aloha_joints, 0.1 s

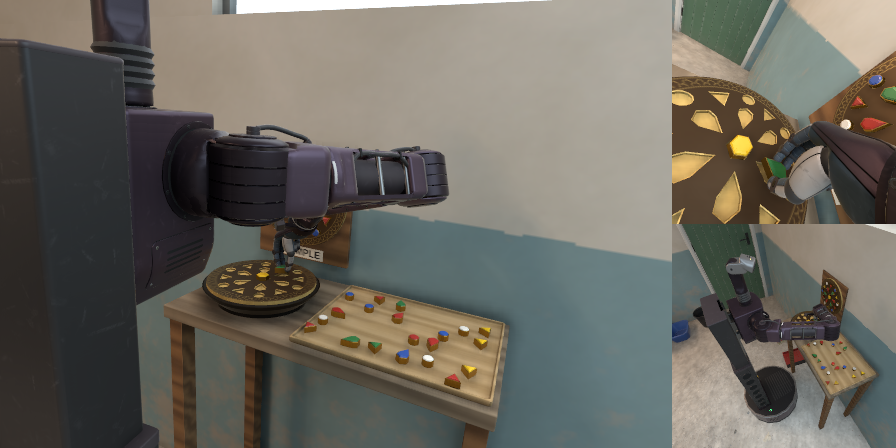R joints 89 36 -109 106 67 -37 28, 490 -10 71, 0 0 -100, 59 81 0, 17, tips 13 25 104, 20 53 105, 5 54 105, -9 35 47, -18 35 43. Torso joints 676. Base. Camera -351 -411 422, 92 31 -25, 33 -94 7
[1.559, 0.622, -1.898, 1.851, 1.162, -0.651, 0.486, 0.21, 0.013, 0.025, 0.104, 0.020, 0.053, 0.105, 0.005, 0.054, 0.105, -0.009, 0.035, 0.047, -0.018, 0.035, 0.043, 0.676, 0.000, 0.000, 0.000]

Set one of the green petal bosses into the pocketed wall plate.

[1.562, 0.619, -1.904, 1.840, 1.191, -0.637, 0.444, 0.02, 0.014, 0.036, 0.100, 0.019, 0.049, 0.103, 0.005, 0.046, 0.102, -0.009, 0.035, 0.048, -0.018, 0.035, 0.043, 0.676, 0.000, 0.000, 0.000]
